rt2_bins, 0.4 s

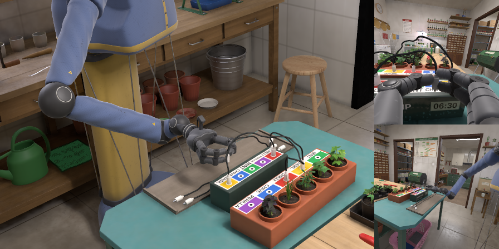R 749 -493 921, 93 -37 -4, -37 -93 2, 4, tips 0 -16 159, 15 8 161, -15 13 160. Base. Camera 1500 -1843 1878, -49 73 -47, 85 52 -7

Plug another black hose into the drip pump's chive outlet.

0 159 118 123 128 128 128 255 128 128 128 128 128 128 128 128 128 128 128 128
